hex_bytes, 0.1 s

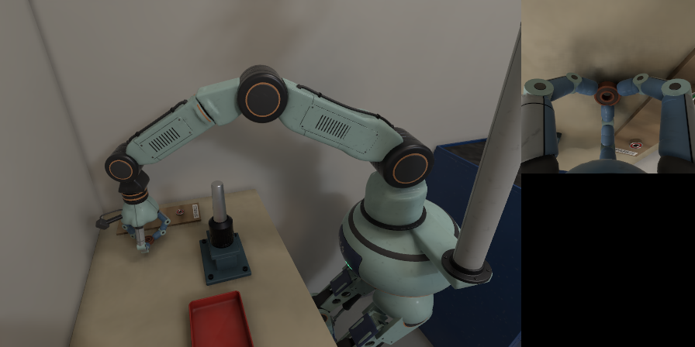R -309 565 584, 0 100 0, -19 0 98, 27, tips 0 -22 131, 18 10 131, -18 10 131. Base. Camera 570, 0 51 86, 100 0 0

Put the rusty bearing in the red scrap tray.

7BD78776B801800843EA2800800800800800800800800800800800800
